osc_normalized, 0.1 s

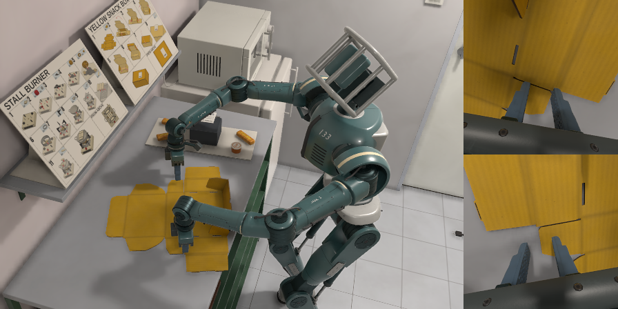R 590 -178 30, 0 15 -99, -1 99 15, 34. L 592 174 32, 0 -14 -99, 1 99 -14, 33. Base. Camera 666 1218 1308, -16 -75 -64, -99 16 5

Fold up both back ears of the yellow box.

[0.002, 0.021, -0.018, 0.000, 0.000, -0.041, 0.38, 0.043, 0.008, -0.018, 0.000, 0.000, -0.028, 0.40, 0.000, 0.000, 0.000]
